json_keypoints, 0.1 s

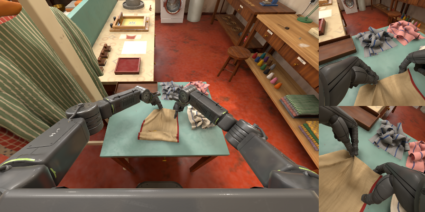R 531 -95 840, -50 22 -83, 85 -4 -52, 49, tips 13 10 105, 20 71 105, 5 71 105, -8 34 55, -18 33 49. L 584 -7 842, -34 -49 -81, -93 4 37, 0, tips 12 -35 106, 21 -39 104, 4 -42 107, -9 -36 47, -18 -35 43. Base. Head 0 54. Camera 128 0 1499, 58 0 -82, 0 -100 0
{"right": {"points": [591.4, -122.4, 939.6, 501.7, -94.0, 857.6, 560.3, -96.9, 821.4], "thumb": [12.7, 9.9, 104.7], "index": [19.9, 71.5, 105.3], "middle": [5.3, 71.4, 105.2], "ring": [-7.9, 34.2, 54.5], "little": [-17.5, 32.8, 49.1]}, "left": {"points": [625.1, 51.3, 938.2, 575.2, -6.8, 845.2, 593.8, -7.5, 837.8], "thumb": [11.6, -35.1, 105.6], "index": [20.8, -38.7, 104.4], "middle": [3.8, -41.6, 106.6], "ring": [-8.5, -35.7, 47.0], "little": [-18.3, -35.2, 42.8]}, "base": [0.0, 0.0, 0.000], "head": [0.000, 0.950]}

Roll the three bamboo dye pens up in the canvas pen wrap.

{"right": {"points": [598.2, -121.5, 939.1, 509.8, -94.4, 856.4, 562.2, -97.0, 823.0], "thumb": [12.7, 13.0, 104.7], "index": [19.9, 66.4, 105.3], "middle": [5.3, 66.3, 105.2], "ring": [-8.9, 34.1, 55.3], "little": [-17.5, 32.4, 50.5]}, "left": {"points": [625.2, 51.4, 938.1, 575.2, -6.6, 845.2, 593.8, -7.4, 837.8], "thumb": [14.2, -53.1, 99.8], "index": [17.9, -33.0, 101.7], "middle": [4.4, -33.4, 102.3], "ring": [-9.0, -35.1, 47.5], "little": [-17.7, -34.5, 42.8]}, "base": [-0.1, 0.0, 0.000], "head": [0.002, 0.950]}
